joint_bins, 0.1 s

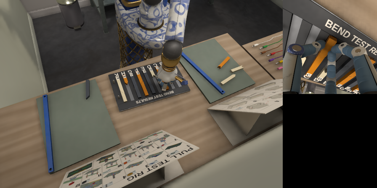R joints 2 32 -21 110 20 42 62, 474 -125 29, 0 4 -100, -11 -99 -4, 9, tips 0 -18 146, 5 8 142, -5 8 142. Torso joints 557. Base. Camera 839 -447 751, -44 23 -87, 43 90 3

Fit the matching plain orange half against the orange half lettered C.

128 128 128 128 128 128 128 16 128 127 129 130 128 128 126 128 128 128 128 128 128
